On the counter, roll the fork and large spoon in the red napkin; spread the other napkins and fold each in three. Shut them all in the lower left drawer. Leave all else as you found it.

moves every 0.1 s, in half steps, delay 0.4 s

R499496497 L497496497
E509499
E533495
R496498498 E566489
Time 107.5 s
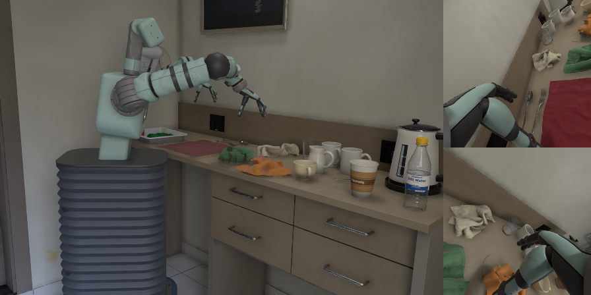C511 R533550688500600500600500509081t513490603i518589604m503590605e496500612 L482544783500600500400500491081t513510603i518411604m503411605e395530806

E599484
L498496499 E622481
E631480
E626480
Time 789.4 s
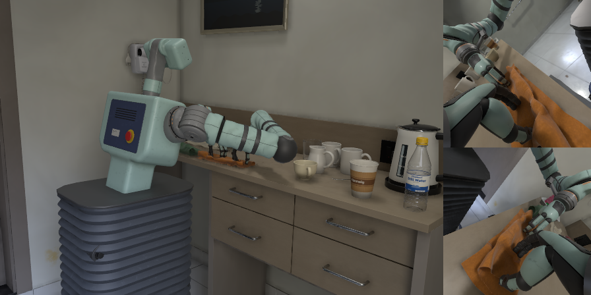C511 R523598680503600503427500568045t513511604i518568605m503568605e553567595 L497598703502600502425500566044t513489605i518432605m503432605e416560753

R504498496i500499500 L494496502
R504498496 L496498504t500501500
R502496496 L496498504
R502496496 L494498502
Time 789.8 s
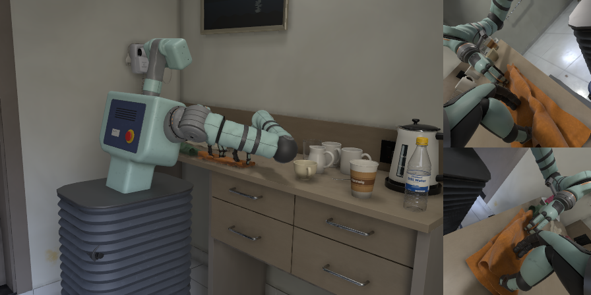C511 R524598679503600503427500568045t513511604i518568605m503568605e553567594 L496598704503600502425500567043t513488605i518432605m503432605e415560754

R503496495 L494496502
R503498495 L494496502
R502498496 L494498502
hold
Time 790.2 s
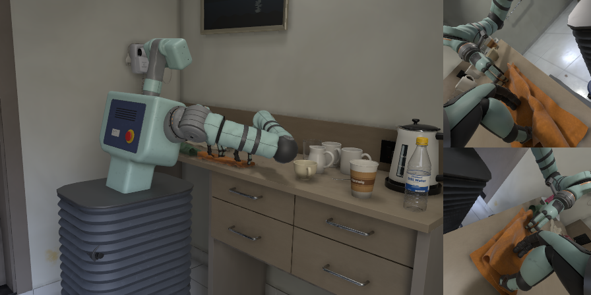C511 R525598679503600503427500568044t513511604i518567605m503568605e553567593 L496598705502600502425500566043t513488605i518432605m503432605e414560754

R500496497 L496496501
hold
hold
hold
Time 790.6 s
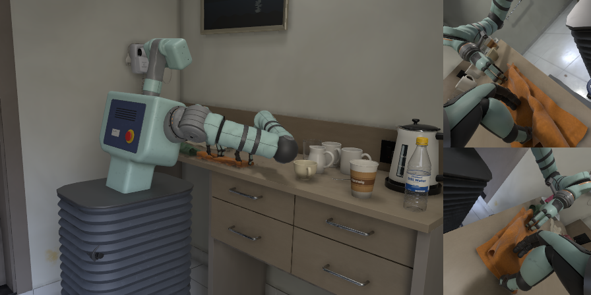C511 R526598678503600503427500568044t513511604i518567605m503568605e553566592 L495598706502600502425500567044t513489605i518432605m503432605e412560754

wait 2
R500496497 L499498501
L497496503
L496496501
R500496497
L497496500
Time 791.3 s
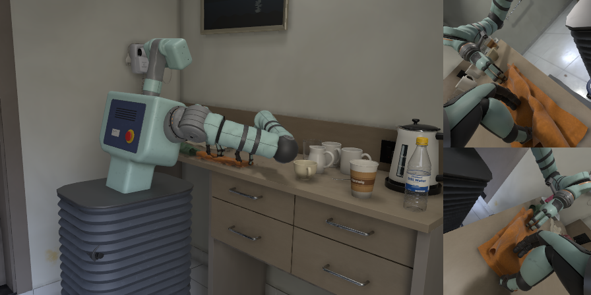C511 R527598678503600503427500568044t513511604i518567605m503568605e553566592 L494598706502600502425500567044t513489605i518432605m503432605e412560754

R500498497 L497496500
hold
hold
hold
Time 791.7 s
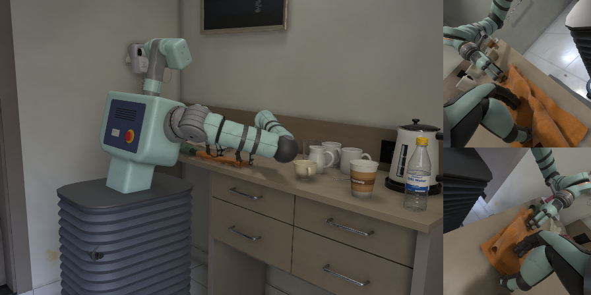C511 R527598678503600503427500568044t513511604i518567605m503568605e553566591 L494598707502600502425500567044t513489605i518432605m503432605e412560754

R499492499 L497492500
R499484499 L497486500
R499478499 L497482500
R499476496 L497478500
R499474496 L494474500
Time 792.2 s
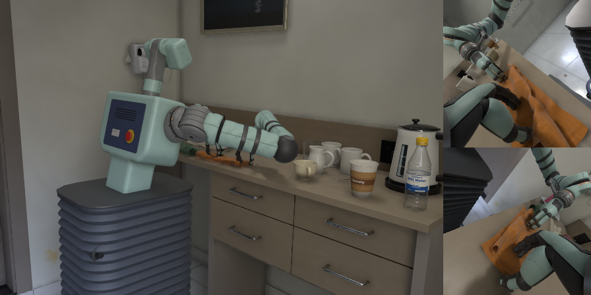C511 R527598677503600503427500568044t513511604i518567605m503568605e553566591 L494598707502600502425500567044t513489605i518432605m503432605e411559754

R499470496 L494470500
R496462490500502500500 L490464501
R497458484500506500500 L484458500
R494454481500508500500 L480454502
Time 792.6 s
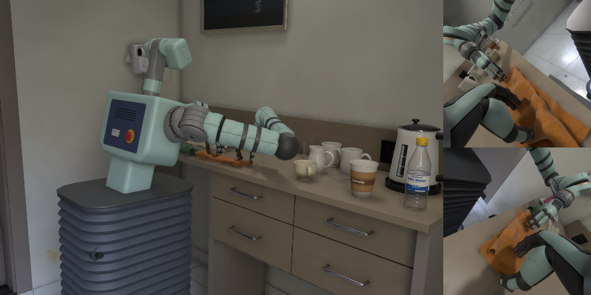C511 R527593677503600503427500568044t513511604i518567605m503568605e554564591 L494594707502600502425500566044t513489605i518432605m503432605e411557755

R494454481500508500500 L480454502
R495462483 L483462502
R497472487500504500500 L489474502
R498484494 L494486500
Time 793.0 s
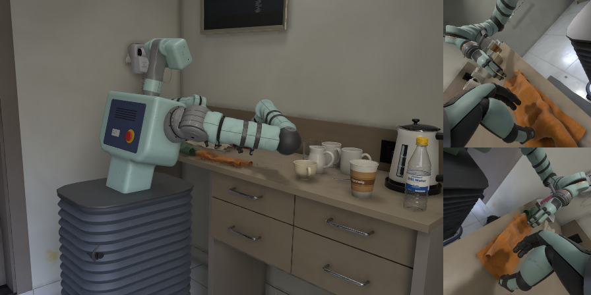C511 R527585675503600503429500570044t513511604i518567605m503568605e554559590 L491586708503600503425500566044t513489605i518432605m503432605e410552756

hold
R499498499 L499496499
hold
R497498500 L497496500
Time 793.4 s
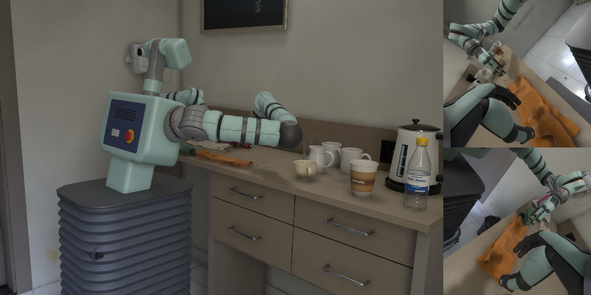C511 R526578671503600503432500573044t513511604i518567605m503568605e555553586 L488579708503600502425500566044t513489605i518432605m503432605e407547756

R497498508 L498498507
R496496522 L500498518500502500500
R493496541499500501500 L502498536
R491498556 L503498551499502501500
R487498567499500501500 L503498561499504501500
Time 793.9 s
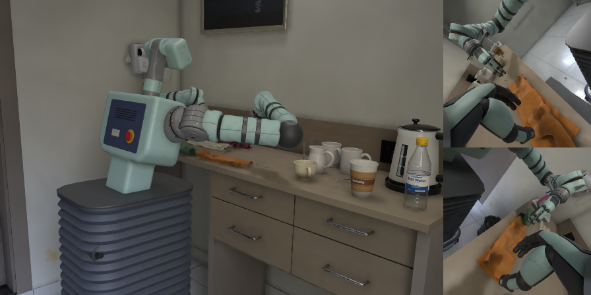C511 R526578672503600502432500573044t513511604i518567605m503568605e555553587 L488579708502600502425500567044t513489605i518432605m503432605e407547756

R489496572 L505496563499504501500
R489496572501500501500 L505496563
R489496572501500501500 L505498563501502501500
R489498572500500500500 L503500561500504503500
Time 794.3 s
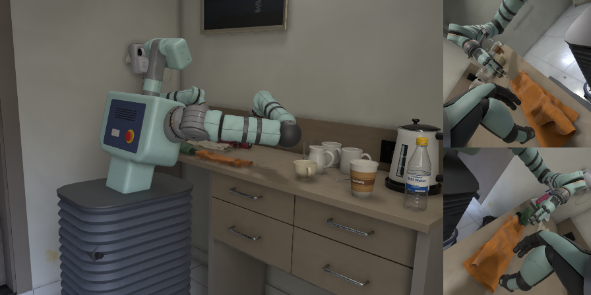C511 R525579682502600501432501573044t513511604i518567605m503568605e555554600 L489579718502600501427500568044t513489605i518432605m503432605e404548756

R487502570500500500500 L504502558
R487504570 L504504555500502500500
R487506570 L504506553501502499500
R487508570 L504508550501502499500
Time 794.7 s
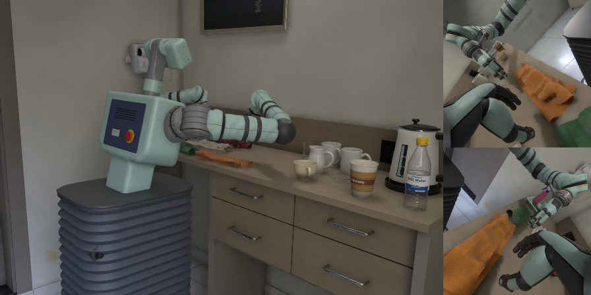C511 R523578697501600500431500573044t513511604i518567605m503568605e553554612 L490579730501600500428500569044t513489605i518432605m503432605e404548756

R487510570 L506510549
R486510569 L505510551501502501500
R486508569 L504508550
R489508566 L504508547501502499500
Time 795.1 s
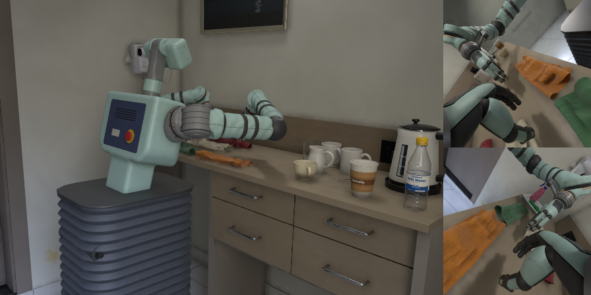C511 R520580715500600499431501572044t513511604i518567605m503568605e546554632 L492581745500600499430501571044t513489605i518432605m503432605e406550756

R489508560 L503508543
R490504543 L504504529
R494500524 L502500517503500500500
R499498508 L501498504
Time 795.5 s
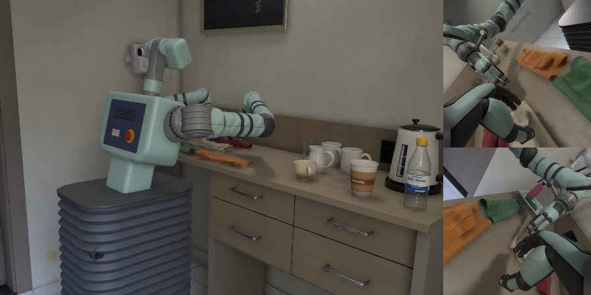C511 R517583731500600499431501572044t513511604i518567605m503568605e536553646 L493584757500600499431500572044t513489605i518432605m503432605e410551756

hold
hold
hold
R497498497
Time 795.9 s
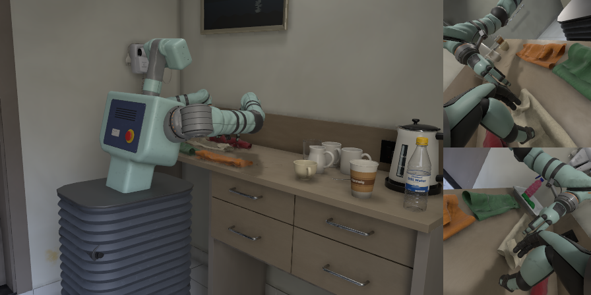C511 R516585740500600500431501573044t513511604i518567605m503568605e529552653 L493585763500600500431500573044t513489605i518432605m503432605e412552755

hold
hold
hold
hold
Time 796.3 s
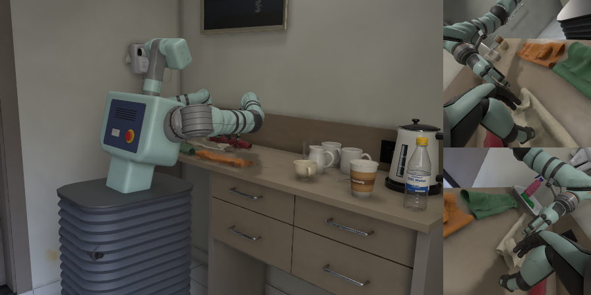C511 R516585740501600500431500573044t513511604i518567605m503568605e529552653 L494585763500600500431500573044t513489605i518432605m503432605e412552755

B501504500
B503516500
L497496500 B506531501
L493500507 B508543501
B509548501
